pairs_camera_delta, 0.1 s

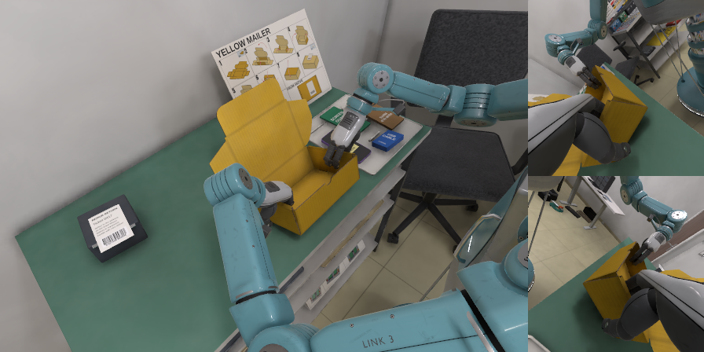R 205 -45 844, 1 65 76, -70 54 -46, 28, tips 15 26 124, 21 69 126, 4 68 125. L 28 96 730, 1 64 77, -71 55 -45, 28, tips 15 -26 124, 21 -69 126, 4 -69 125. Base. Camera 1471, -6 -68 -73

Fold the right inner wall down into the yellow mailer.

R: position x=+8 y=+13 z=+6 rotation rx=+0.2 ry=+0.2 rz=+0.0 grip=-16 thumb thumb_x=+0 thumb_y=-1 thumb_z=+0 index index_x=+0 index_y=-6 index_z=-1 middle middle_x=+0 middle_y=-6 middle_z=-2 | L: position x=+6 y=+13 z=+4 rotation rx=-0.1 ry=-0.2 rz=+0.0 grip=-16 thumb thumb_x=+0 thumb_y=+0 thumb_z=+0 index index_x=-1 index_y=+11 index_z=-3 middle middle_x=+1 middle_y=+2 middle_z=-1
